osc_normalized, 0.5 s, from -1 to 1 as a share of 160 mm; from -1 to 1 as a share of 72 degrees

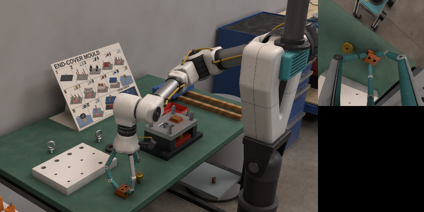R 396 171 872, 0 6 -100, -7 100 6, 32, tips 0 -21 198, 21 10 198, -21 10 198. Base. Camera -415 1076 1735, 55 -73 -42, -79 -61 3

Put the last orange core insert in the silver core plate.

[0.001, 0.004, 0.159, 0.000, 0.000, 0.000, 0.83, 0.000, 0.035, -0.007, -0.031, -0.018, -0.011, 0.033, -0.017, -0.011, 0.000, 0.000, 0.000]
